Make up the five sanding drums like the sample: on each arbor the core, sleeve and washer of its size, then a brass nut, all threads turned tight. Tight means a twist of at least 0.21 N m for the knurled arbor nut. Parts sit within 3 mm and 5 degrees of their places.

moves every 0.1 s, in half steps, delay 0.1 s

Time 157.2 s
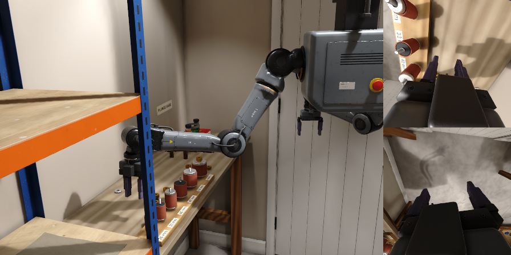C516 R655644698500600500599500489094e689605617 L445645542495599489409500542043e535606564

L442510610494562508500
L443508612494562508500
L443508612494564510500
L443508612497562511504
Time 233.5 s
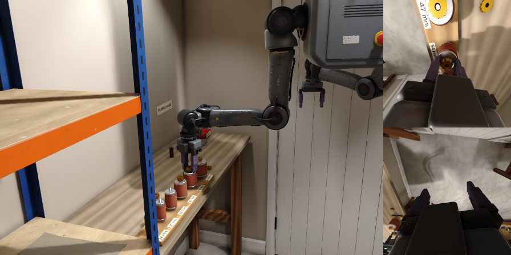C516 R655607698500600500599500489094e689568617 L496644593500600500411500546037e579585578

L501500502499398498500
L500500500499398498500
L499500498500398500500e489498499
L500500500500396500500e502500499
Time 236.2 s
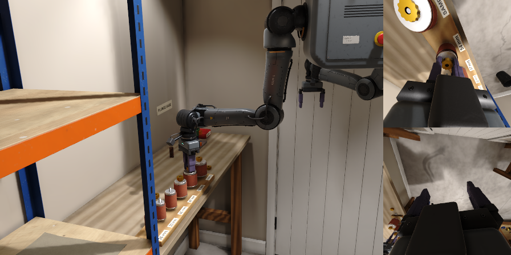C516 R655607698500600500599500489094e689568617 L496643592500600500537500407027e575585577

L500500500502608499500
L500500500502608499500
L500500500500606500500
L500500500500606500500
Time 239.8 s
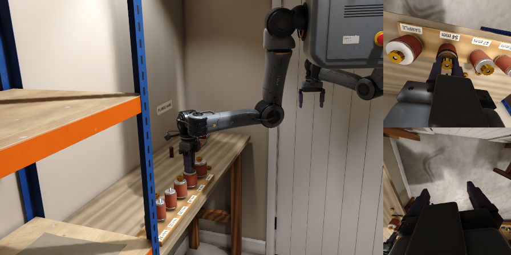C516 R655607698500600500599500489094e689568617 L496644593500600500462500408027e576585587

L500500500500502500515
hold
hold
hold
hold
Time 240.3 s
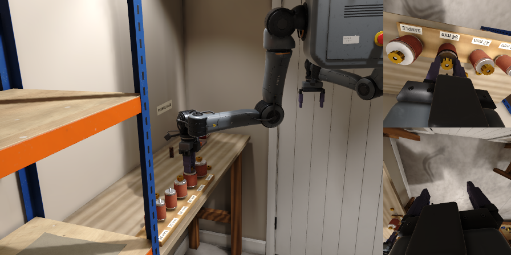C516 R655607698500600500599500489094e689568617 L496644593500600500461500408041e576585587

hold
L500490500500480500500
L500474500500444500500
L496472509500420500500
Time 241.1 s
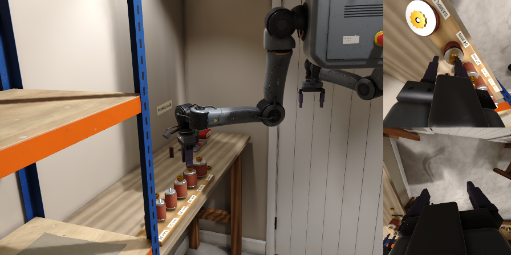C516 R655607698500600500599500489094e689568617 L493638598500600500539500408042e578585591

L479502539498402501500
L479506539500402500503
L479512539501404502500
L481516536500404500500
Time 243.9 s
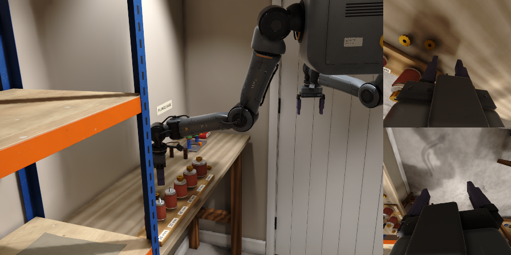C516 R641607661500600500599500489094e676568583 L465656589500600500492501600045e547581564

L503500505 B471508500
B484504500
hold
hold
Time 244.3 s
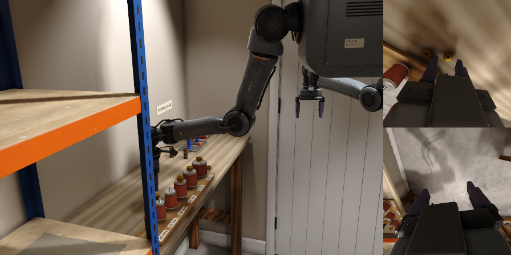C516 R637607650500600500599500489094e671568569 L460656578500600500492500600045e542581550

hold
hold
hold
hold
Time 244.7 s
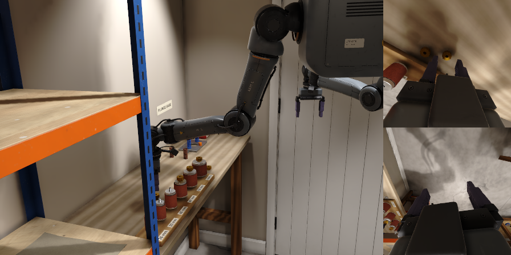C516 R637607651500600500599500489094e671568570 L461656579500600500492500600045e542581551

L500526500
L500548500
L500548500
L498538501
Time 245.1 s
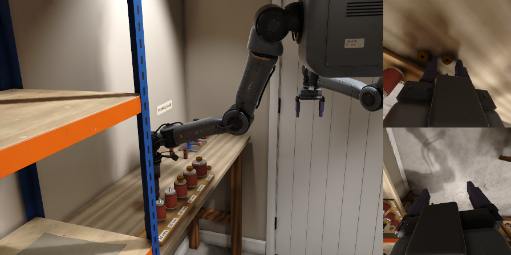C516 R637607651500600500599500489094e671568570 L461664579501600500492500600045e541580553

L500522500501500502500
hold
hold
L500500500500500500470
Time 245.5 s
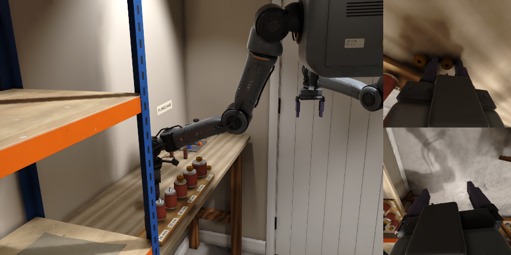C516 R637607651500600500599500489094e671568570 L461667579500600500492500600045e540579554

hold
hold
hold
hold
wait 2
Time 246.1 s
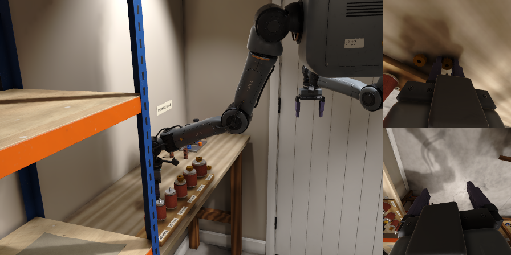C516 R637607651500600500599500489094e671568570 L461667579500600500492500600027e540579554

hold
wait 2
L500474500
L499448496
L499450480
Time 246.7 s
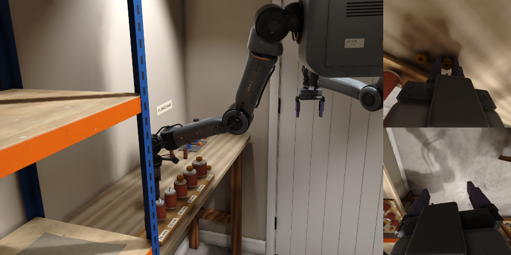C516 R637607651500600500599500489094e671568570 L461663579500600500492500600027e541580553

L501462456
L502466429
L501468411500494500500
L501474419500468500500
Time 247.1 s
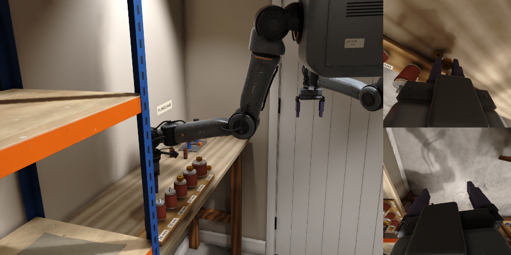C516 R637607651500600500599500489094e671568570 L461653564500600500490500600027e547583544

L501480442500436500500
L501484456499414498500
L499484457498402499500
L501484456498398501500
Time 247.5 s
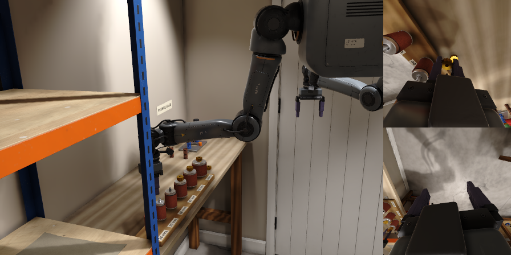C516 R637607651500600500599500489094e671568570 L461649552500600500434500575027e547583542

L501486456500396500500
L501486456500396500500
L501484456499398498500
L501484456499398498500
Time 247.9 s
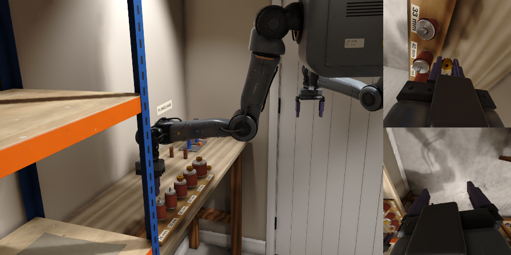C516 R637607651500600500599500489094e671568570 L462646544500600500401499515027e545583541

L501486456498398499500e489498474
L501486456498398501500e499502467
L502486454500396500500e504502468
L501484456500396500500e506502467
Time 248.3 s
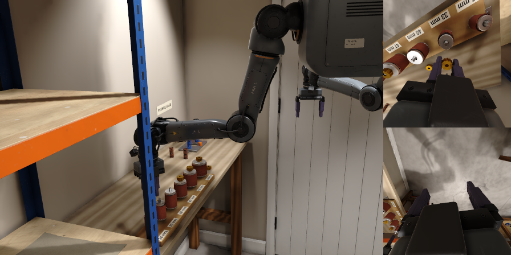C516 R637607651500600500599500489094e671568570 L462643534500600500420500439027e542582536

L500484454500396500500e502500468
L501486456500398500500e501500473
L501486456500396500500e502498475
L502488454500396500500e502498477
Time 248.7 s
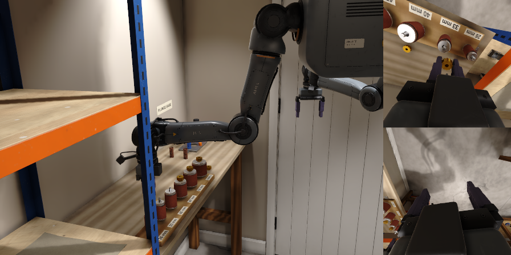C516 R637607651500600500599500489094e671568570 L462639524500600500488500401027e542582530

L502492454500396500500e497498480
L502494454498396499500e491496482
L500498454499400498500e488494487
L500502461500412500500e486496495
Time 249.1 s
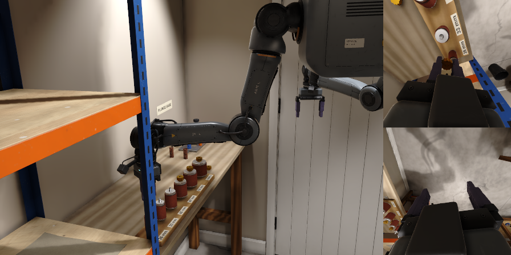C516 R637607651500600500599500489094e671568570 L463638514500600500563500423027e542582525

L500504469498432501500e492498500
L499502482498462501500e496500501
L500502494500488500500
L500500500
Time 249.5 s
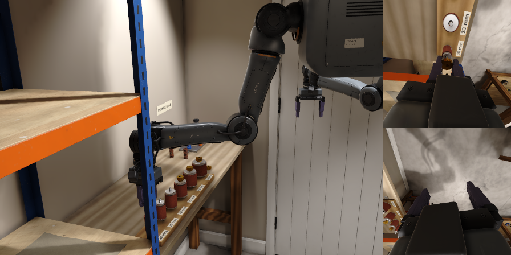C516 R637607651500600500599500489094e671568569 L463638508500600500590500455027e540581525

hold
L500500500
L500508500
L501516502
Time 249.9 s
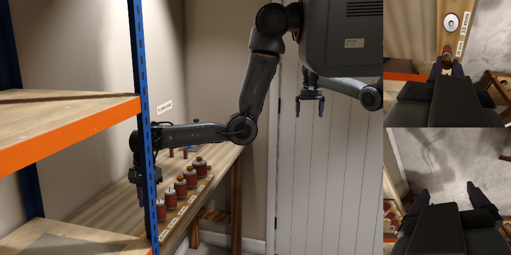C516 R637607651500600500599500489094e671568570 L463639508500600500589500455027e540581525

L501520502
L500520500
L500512500
hold
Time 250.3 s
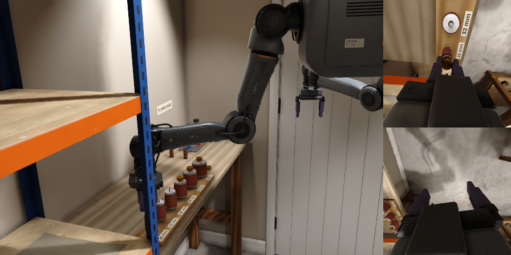C516 R637607651500600500599500489094e671568570 L463643508500600500589500455027e539581530

hold
L500502500500544500500
L500502500500590500500
L500502500500604500500
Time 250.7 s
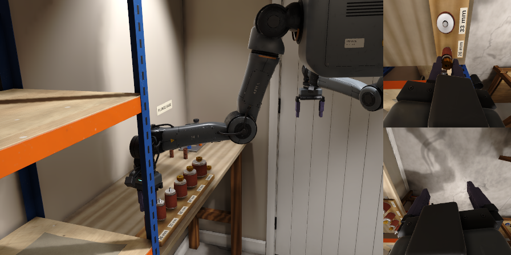C516 R637607651500600500599500489094e671568569 L463643508500600500577500436027e540581531

L500502500500606500500
L500502500500606500500
L500502500500606500500
L500502500500608500500
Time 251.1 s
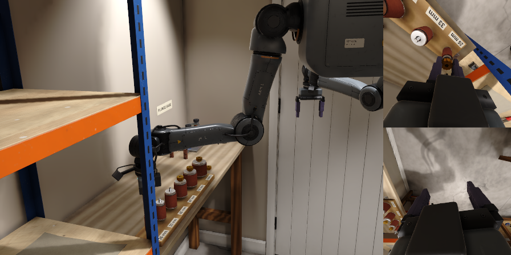C516 R637607651500600500599500489094e671568570 L463643508500600500507500400027e545583530

L500502500500608500500
L500502500500606500500
L500502500500606500500
L500502500500606500500
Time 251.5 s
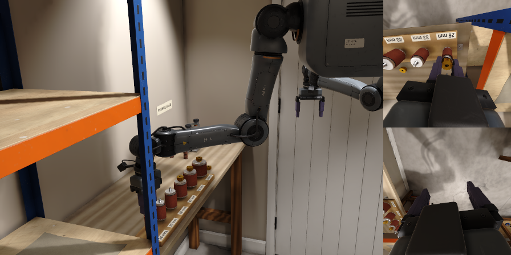C516 R637607651500600500599500489094e671568570 L463643508500600500432500427027e549584530

L500502500500606500500
L500502500500606500500
L500502500500606500500
L500502500500606500500
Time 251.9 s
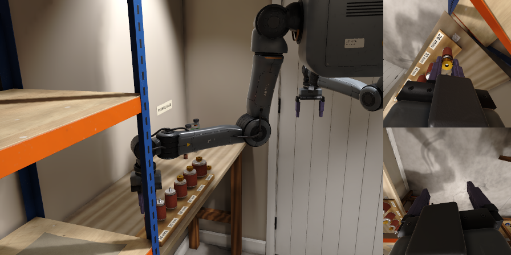C516 R637607651500600500599500489094e671568570 L463643508500600500400500498027e550584531

L500502500500606500500
L500502500500606500500
L500502500500606500500
L498502501500608500500
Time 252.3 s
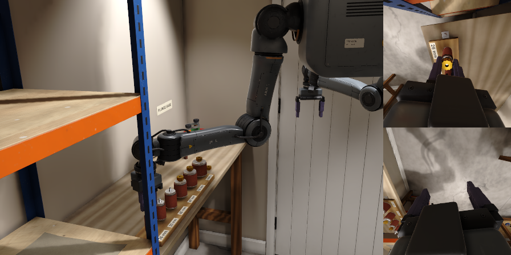C516 R637607651500600500599500489094e671568570 L463643508500600500430500571027e550584531

L498502501500606500500
L498502501500606500500
L498502501500606500500e478494487
L498502501500606500500
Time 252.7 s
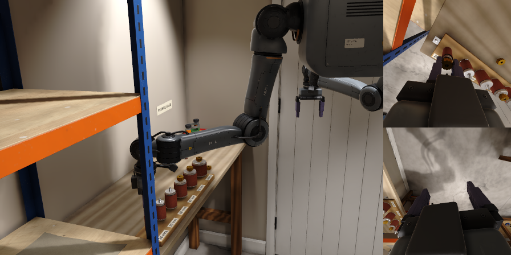C516 R637607651500600500599500489094e671568570 L463643508500600500514500599027e547583529

L498502501500606500500
L498502501500606500500
L498502501500606500500
L498502501500606500500e483494482
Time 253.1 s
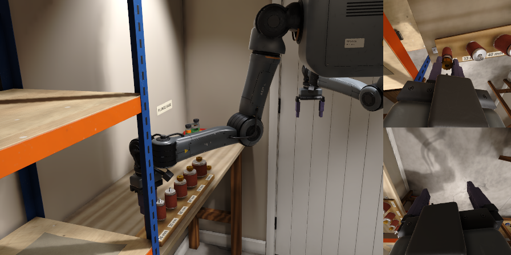C516 R637607651500600500599500489094e671568570 L463643508500600500575500566027e543582527

L498502501500608500500e491498490
L498502501500608500500e498500494
L501502502500606500500e499498496
L501502502500604500500e501500498
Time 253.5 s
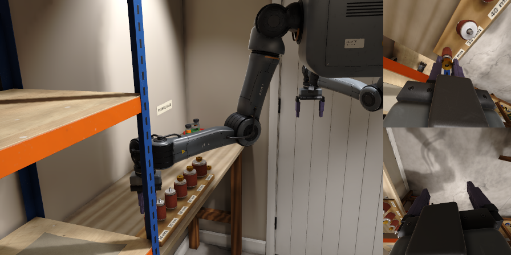C516 R637607651500600500599500489094e671568570 L463643508500600500600500490027e541581525

L501502502500604500500e502500499
L501502502500606500500e499498498
L500502500500606500500e499498498
L500502500500606500500e500500500
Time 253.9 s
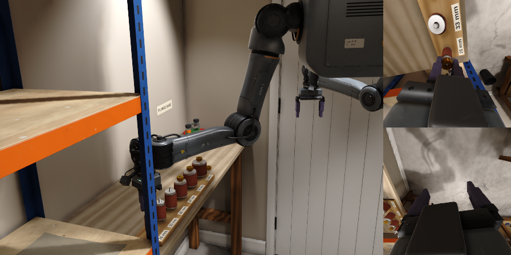C516 R637607651500600500599500489094e671568570 L463643508500600500561500421027e541581525

L500502500500604500500e502500501
L500502500500604500500e499498498
L500502500499598498500
L500502500499562498500e493496489
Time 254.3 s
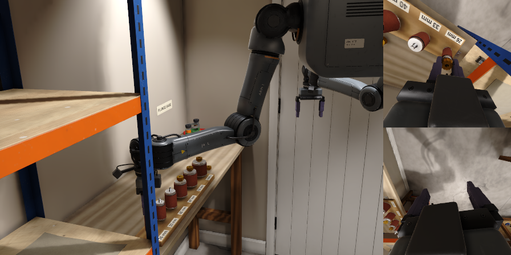C516 R637607651500600500599500489094e671568570 L463643508500600500486500401027e541581525

hold
hold
L502502499500500500500
hold
L502502499500498500510
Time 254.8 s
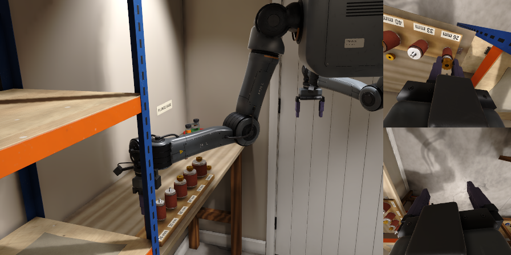C516 R637607651500600500599500489094e671568570 L463643508500600500468500405027e540581524

hold
hold
hold
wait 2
L498500501500492500500
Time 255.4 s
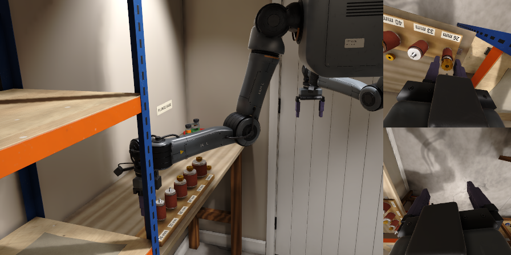C516 R637607651500600500599500489094e671568569 L463644508500600500469500405037e540581523

L498500501500454500500
L500500500500414500500
L502500499500396500500
L500500500498392501500
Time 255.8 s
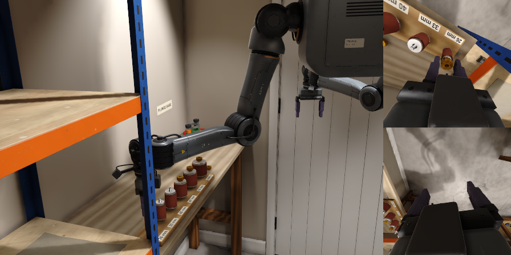C516 R637607651500600500599500489094e671568570 L463644508500600500503500400037e542582526

L498500501498392501500
L500500500500392500500
L500498500498392501500
L500500500498394501500
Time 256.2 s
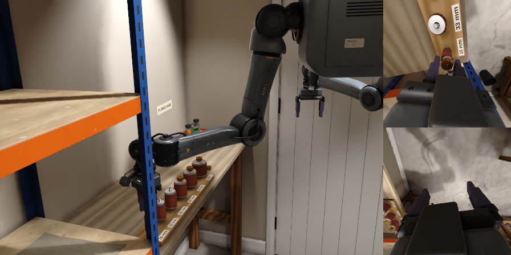C516 R637607651500600500599500489094e671568570 L463644508500600501577500436037e546583529

L500500500500394500500
L500500500500392500500
L500500500498392501500
L502500499498392501500
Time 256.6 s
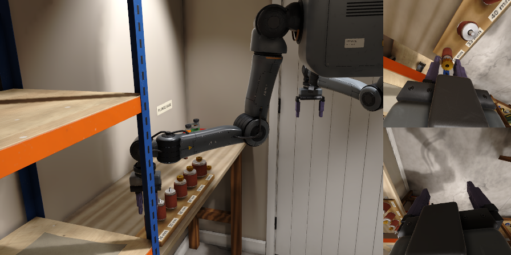C516 R637607651500600500599500489094e671568569 L463643508500600501599500514037e549584531

L500500500500394500500
L498500501500394500500
L500500500498392501500
L500500500498392501500
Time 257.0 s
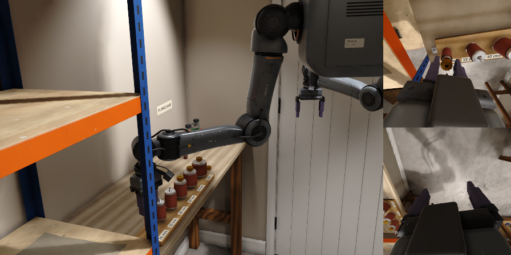C516 R637607651500600500599500489094e671568569 L463643508500600500557500582037e550584531

L500500500500392500500
L500498500500392500500
L500498500500394500500
L500500500500394500500
